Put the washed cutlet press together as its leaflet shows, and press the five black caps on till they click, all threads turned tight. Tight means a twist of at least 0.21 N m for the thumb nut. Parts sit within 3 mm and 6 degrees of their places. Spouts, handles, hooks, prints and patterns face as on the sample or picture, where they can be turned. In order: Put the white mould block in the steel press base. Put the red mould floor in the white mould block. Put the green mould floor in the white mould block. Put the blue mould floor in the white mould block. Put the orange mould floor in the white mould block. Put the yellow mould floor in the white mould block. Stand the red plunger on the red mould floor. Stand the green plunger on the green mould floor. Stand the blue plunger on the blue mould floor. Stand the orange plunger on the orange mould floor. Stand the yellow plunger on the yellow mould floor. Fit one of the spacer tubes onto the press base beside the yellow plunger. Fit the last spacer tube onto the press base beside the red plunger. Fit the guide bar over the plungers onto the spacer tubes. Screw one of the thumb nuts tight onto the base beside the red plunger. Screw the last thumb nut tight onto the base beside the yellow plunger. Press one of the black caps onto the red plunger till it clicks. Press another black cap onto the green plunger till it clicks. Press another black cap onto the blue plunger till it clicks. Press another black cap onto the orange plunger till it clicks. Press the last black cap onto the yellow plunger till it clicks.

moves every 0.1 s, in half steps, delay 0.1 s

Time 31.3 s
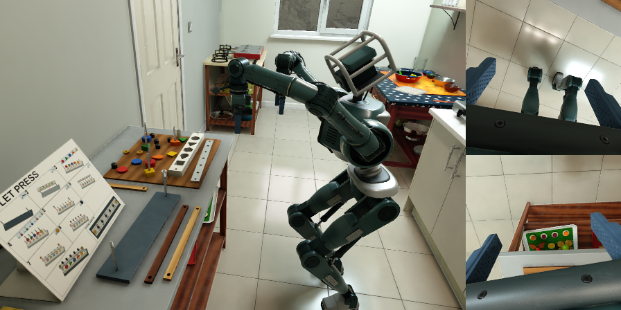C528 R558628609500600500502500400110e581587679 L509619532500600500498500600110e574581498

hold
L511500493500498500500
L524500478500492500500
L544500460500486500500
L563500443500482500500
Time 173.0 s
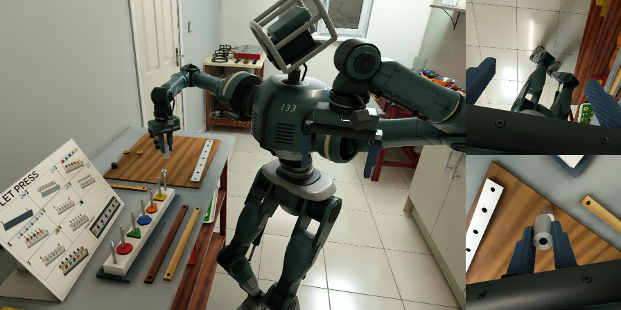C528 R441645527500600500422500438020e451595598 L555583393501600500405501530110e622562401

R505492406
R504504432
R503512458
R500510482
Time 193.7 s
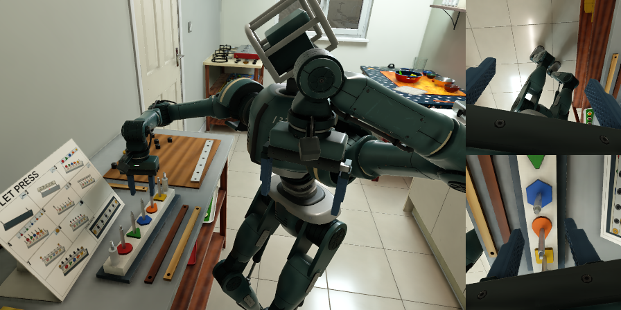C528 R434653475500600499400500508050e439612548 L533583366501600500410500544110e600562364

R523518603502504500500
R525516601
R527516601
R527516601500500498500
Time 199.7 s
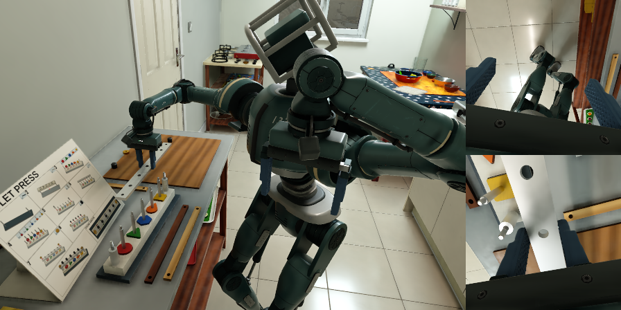C528 R428650504500600501402500521036e449604572 L533583366501600500410501544110e600562364

R513470394
R515474394
R515480394e459504399
R513494396e467492403
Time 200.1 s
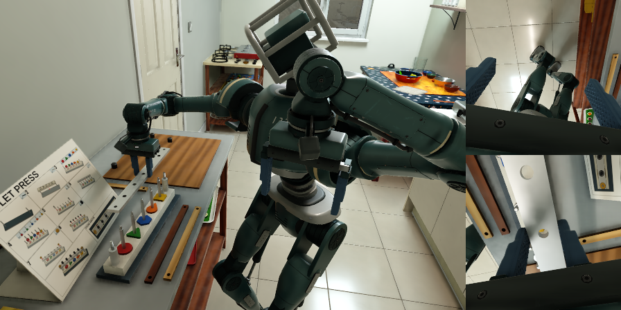C528 R431644481500600500402500521036e438608549 L533583366501600500410501544110e600562364

R513508404e475484415
R510524436e488494446
R503530470e497504478
R500522494
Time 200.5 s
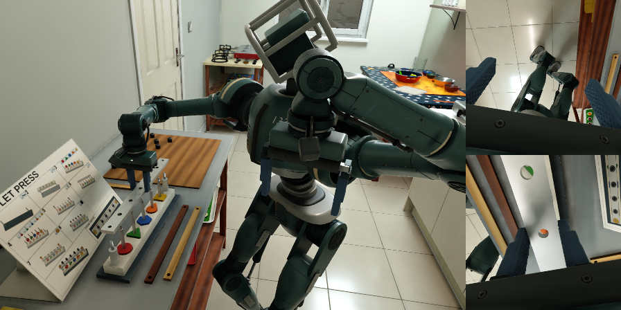C528 R433647463500600500402499520036e435607536 L533583366501600500410501544110e600562364

R500506500
hold
hold
hold
R502502500
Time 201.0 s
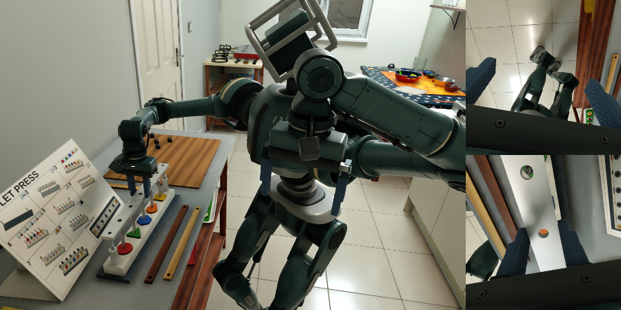C528 R433649463500600500402500520036e435607537 L533583366501600500410501544110e600562364

R502506500
R502510500500502500500
R502508500
R500508500
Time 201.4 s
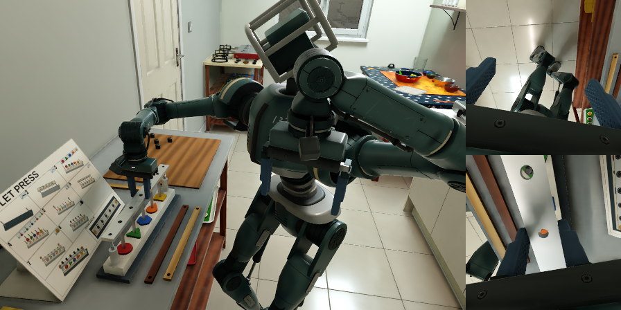C528 R433651463500600500402500521036e435608537 L533583366501600500410501544110e600562364

R500508500
R500508500
R500508500
R500508500
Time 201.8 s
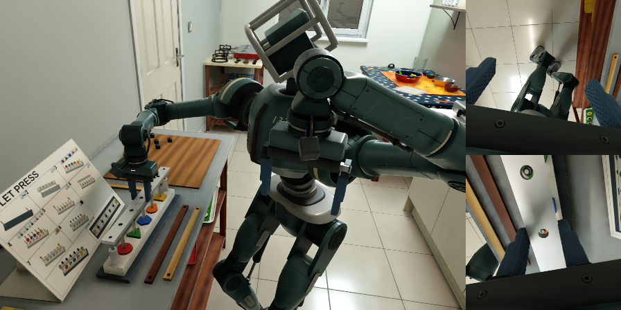C528 R433653463500600500402500521036e435609537 L533583366501600500410501544110e600562364

R500508500
R500508500
R500508500
R500508500
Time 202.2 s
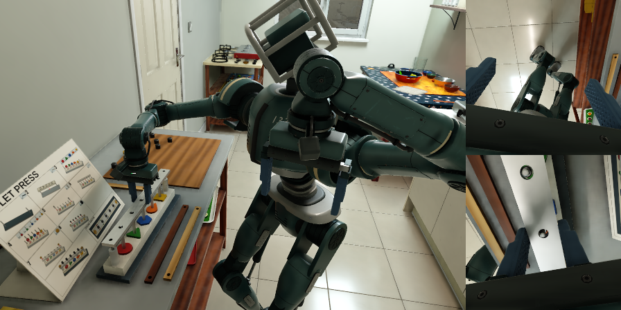C528 R433656463500600500402500521036e436610537 L533583366501600500410501544110e600562364

R502508500
R502508500
R500508500
R500508500
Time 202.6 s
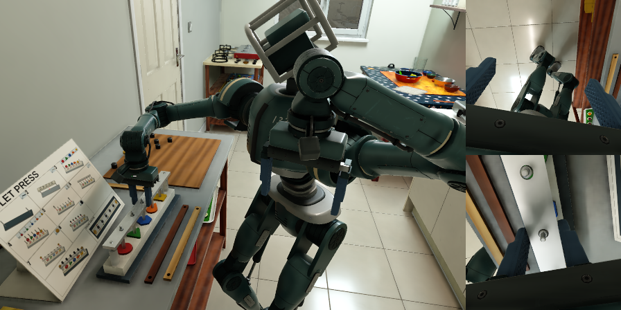C528 R433658463500600500402500521036e436611537 L533583366501600500410501544110e600562364

R500508500
R500508500
R500508500
hold
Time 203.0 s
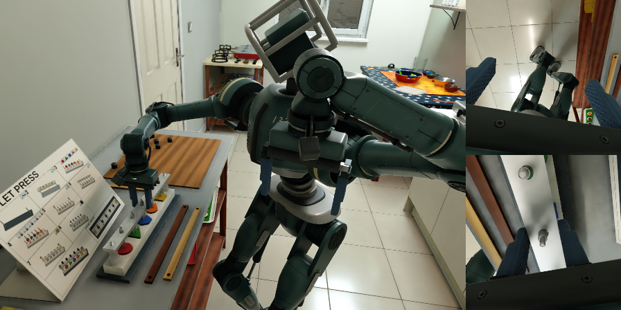C528 R433660463500600500402500521036e436612537 L533583366501600500410501544110e600562364

hold
hold
R500500500500500500510
R500500500500500500508
hold
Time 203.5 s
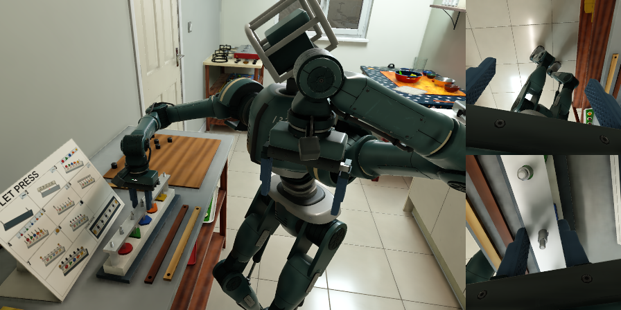C528 R433661463499600500402500521042e436612537 L533583366501600500410500544110e600562364

hold
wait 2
R500478502
R498458508
R491446534
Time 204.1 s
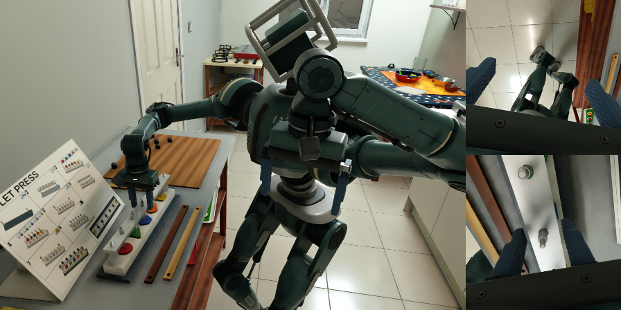C528 R433658463499600500402500521044e436610538 L533583366501600500410501544110e600562364

R482446563500498500500
R475462587
R471486599500498500500
R471502603
